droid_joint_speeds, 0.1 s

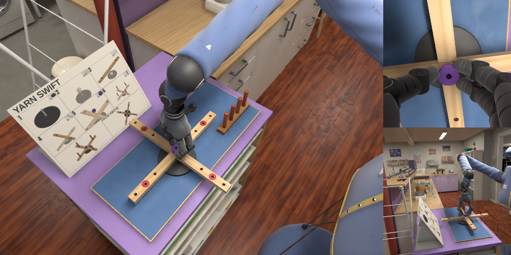R joints 119 7 -115 99 -65 25 18, 722 119 96, 1 1 -100, -95 30 -1, 22, tips 0 -23 176, 15 19 177, -15 24 178. Torso joints 591. Camera 408 523 908, 31 -50 -81, -85 -53 0

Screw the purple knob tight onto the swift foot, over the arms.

[-0.18, 0.08, 0.27, 0.00, -0.29, -0.18, 1.79, 0.95, 0.000, 0.000, 0.000, 0.000, 0.000, 0.000, 0.000, 0.000, 0.000, -0.002]
